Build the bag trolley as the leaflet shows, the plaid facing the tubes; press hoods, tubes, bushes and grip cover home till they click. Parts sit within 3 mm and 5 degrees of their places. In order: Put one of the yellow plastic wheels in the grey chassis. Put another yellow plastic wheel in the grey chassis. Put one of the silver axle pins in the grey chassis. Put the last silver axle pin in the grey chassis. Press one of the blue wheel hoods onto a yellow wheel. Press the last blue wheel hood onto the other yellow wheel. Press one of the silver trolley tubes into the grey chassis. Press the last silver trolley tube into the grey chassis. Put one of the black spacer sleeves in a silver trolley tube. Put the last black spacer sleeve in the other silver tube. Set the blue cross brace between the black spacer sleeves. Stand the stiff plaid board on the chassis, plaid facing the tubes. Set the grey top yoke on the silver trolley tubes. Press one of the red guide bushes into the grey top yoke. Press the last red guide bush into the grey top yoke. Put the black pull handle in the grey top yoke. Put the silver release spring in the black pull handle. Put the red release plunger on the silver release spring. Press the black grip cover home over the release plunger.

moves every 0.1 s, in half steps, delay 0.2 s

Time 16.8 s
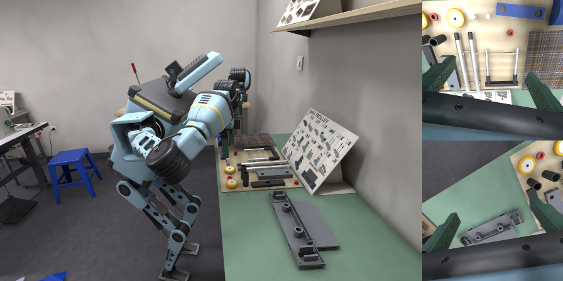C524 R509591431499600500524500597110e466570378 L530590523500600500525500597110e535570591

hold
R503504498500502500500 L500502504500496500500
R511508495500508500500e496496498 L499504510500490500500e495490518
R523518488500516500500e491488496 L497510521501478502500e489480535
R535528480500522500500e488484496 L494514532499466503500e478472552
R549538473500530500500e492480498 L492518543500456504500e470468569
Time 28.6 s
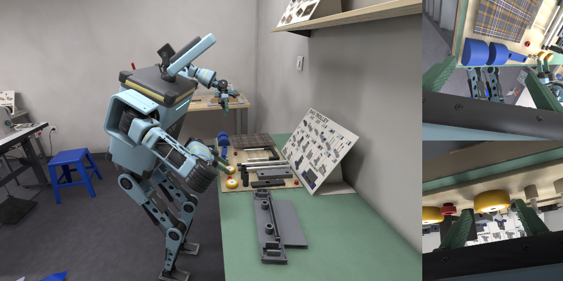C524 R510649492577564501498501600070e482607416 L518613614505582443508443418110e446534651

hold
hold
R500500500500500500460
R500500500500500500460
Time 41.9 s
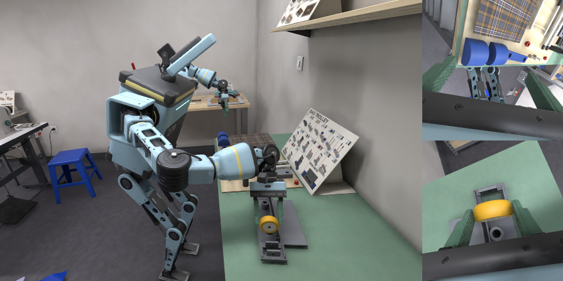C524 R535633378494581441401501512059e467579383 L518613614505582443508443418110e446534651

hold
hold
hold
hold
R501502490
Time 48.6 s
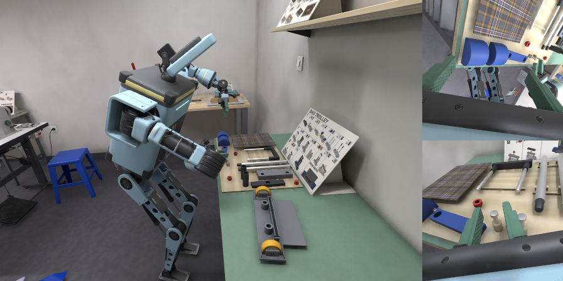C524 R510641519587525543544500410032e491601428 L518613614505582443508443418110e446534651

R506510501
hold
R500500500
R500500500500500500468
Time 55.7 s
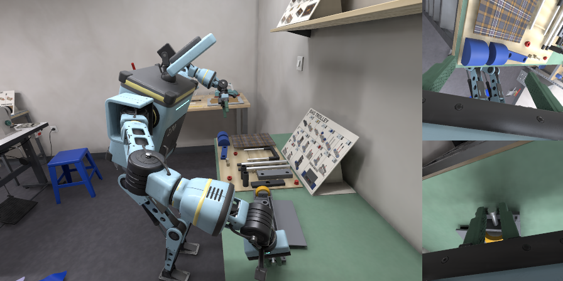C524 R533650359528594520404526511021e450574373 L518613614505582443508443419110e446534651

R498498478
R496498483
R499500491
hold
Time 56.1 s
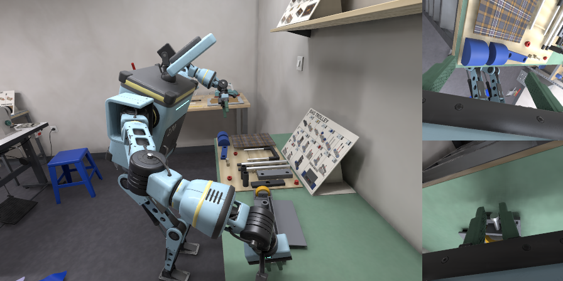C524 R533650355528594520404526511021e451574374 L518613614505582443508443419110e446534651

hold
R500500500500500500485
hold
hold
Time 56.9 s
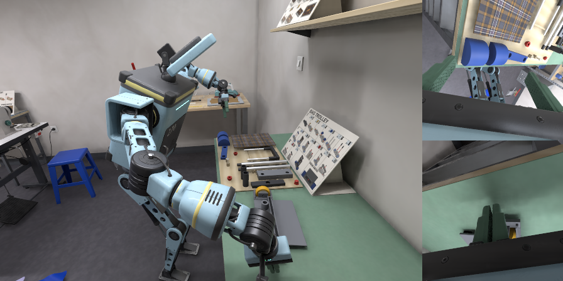C524 R533650354528594521404526511003e452575374 L518613614505582443508443419110e446534651

R503500527
R502500529
R502500522
R502500515e500490500
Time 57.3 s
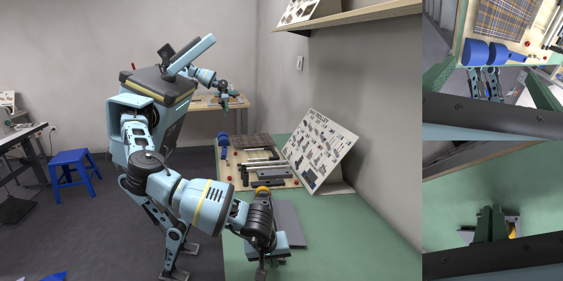C524 R533650359528594520404526511003e450574373 L518613614505582443508443419110e446534651

Re500492500
hold
hold
hold
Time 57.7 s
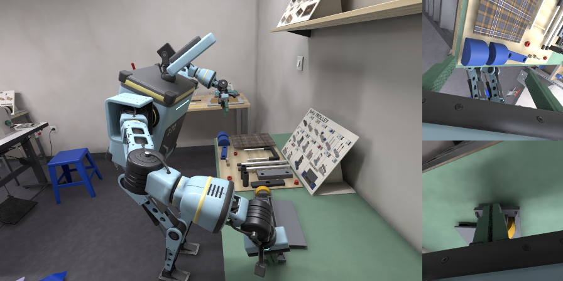C524 R534650361528594520404526511003e450573373 L518613614505582443508443418110e446534651

R498494494
R499486487
R499466487
R499444491
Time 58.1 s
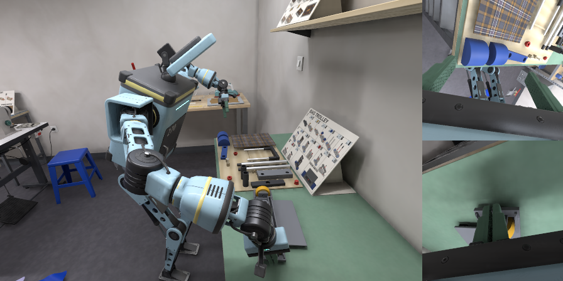C524 R533649361528594521404526511003e450573373 L518613614505582443508443419110e446534651

R498428494
R498428497
R500444500
R502466499
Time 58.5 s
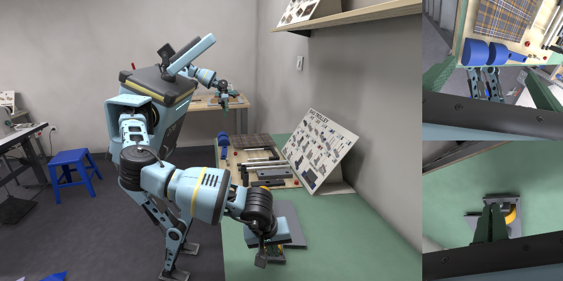C524 R533637359528594520404526511003e448569372 L518613614505582443508443419110e446534651

R502484499
hold
hold
hold
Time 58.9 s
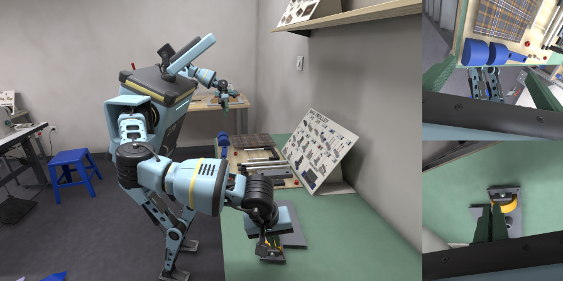C524 R533630359528594521404526511003e446566371 L518613614505582443508443419110e446534651

B498503502
B495507505
B491512509
R498496504 B487517512
B483522515
B481526517
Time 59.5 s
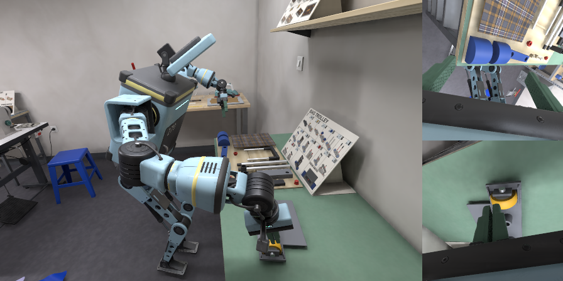C524 R535630363527594521404526510003e447566375 L516613619506582443509443419110e443534654

B479529520
B476531522
B474533524
B474535524
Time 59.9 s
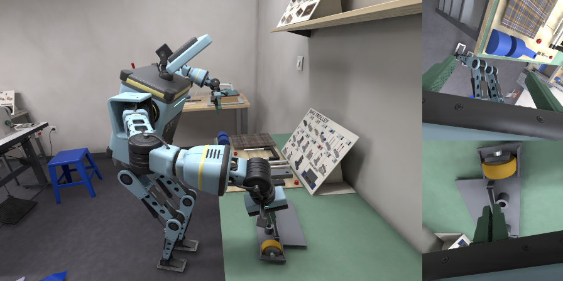C524 R537630382526594523404526504003e449566389 L505613636509582443513443419110e430534668

B473536525
B473535525
B474534525
B475533523
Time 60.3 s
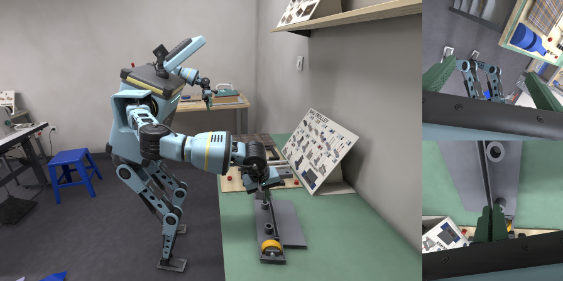C524 R538630409524594524403526497003e451566409 L487613660513582444519443420110e411534686

B476531521
L502500499 B478529520
B481525518
B485520515
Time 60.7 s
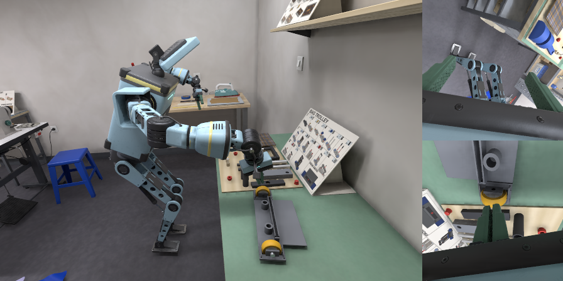C524 R538630434523594526404526490003e451566428 L469613681517582445525442422110e391534701

B488516511
R502504496500500500500 B492512508
B496507504
hold
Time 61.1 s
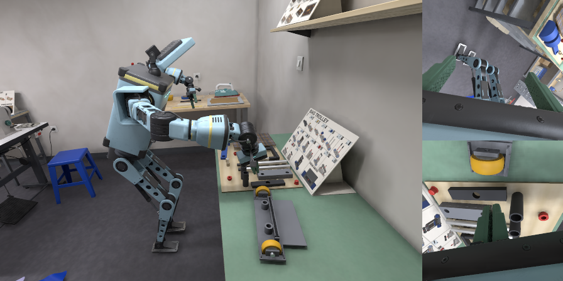C524 R537630451521594527404526486003e450566440 L457613694520582446528442423110e378534710

hold
hold
hold
hold
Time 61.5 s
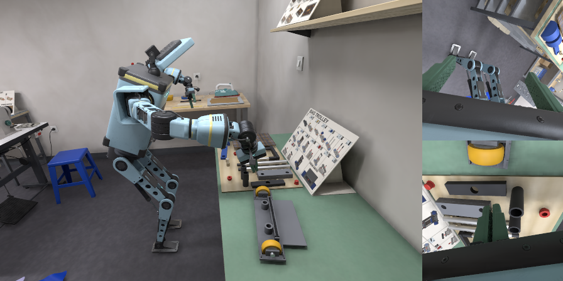C524 R537630453521594527405526485003e450566442 L455613696520582446529443423110e376534712

hold
hold
R498498504496498498500
R493494512490494492500
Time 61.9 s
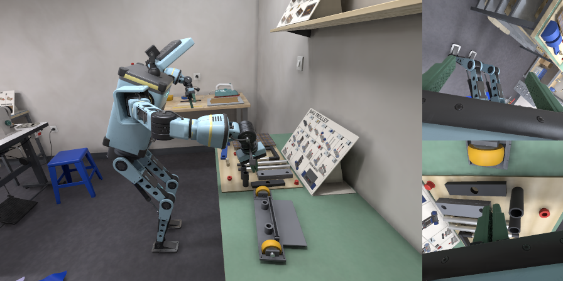C524 R537630453521594527405526485003e450566442 L455613696520582446529443423110e376534712

R487490520486488485500
R481486529480484480500
R477486538471478473500
R473486548465474468529
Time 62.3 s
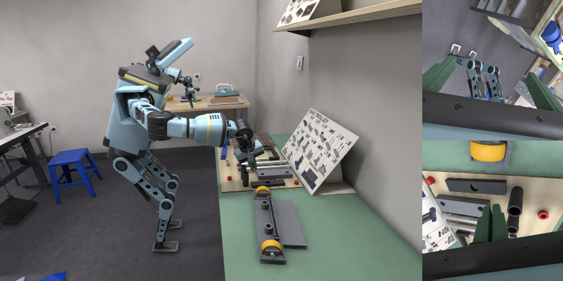C524 R536629456526594522407530479003e446565440 L455613696520582446529443423110e376534712

R471488552465474468500
R470490553464474466500
R469494555462472467500
R469498555462472467500
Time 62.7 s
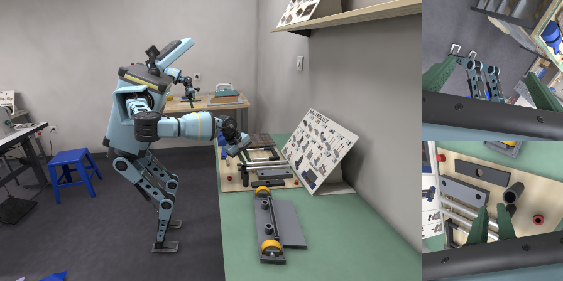C524 R530626466544590506421541454022e436564435 L455613696520582446529443423110e376534712

R472504556461472465500
R472508556463472464500
R470510557464472466500
R470514557464472466500
